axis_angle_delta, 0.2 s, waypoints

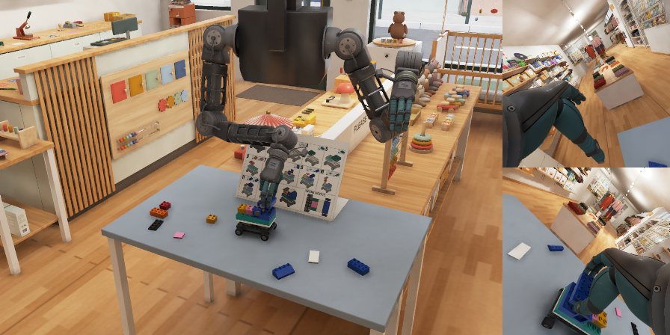R 389 50 147, 12 -13 -98, 99 -7 13, 57, tips 15 11 124, 24 83 125, 6 83 125, -10 43 55. L 449 437 466, 34 -1 -94, -94 0 -34, 96, tips 15 12 123, 21 -106 124, 4 -106 125, -13 -107 122. Base. Camera 1817 449 959, -86 -28 -42, -30 95 -2

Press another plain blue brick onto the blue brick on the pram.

right position: -0.1 0.0 -0.3; rotation: 0.72 -0.19 -0.66 0.8; gripper: 4.2; thumb: 0.2 3.5 -0.8; index: -0.1 -1.9 -0.2; middle: -0.1 -1.8 -0.4; ring: 0.0 0.0 0.0
left position: 0.0 0.0 0.0
base: 0.0 0.0 0.0
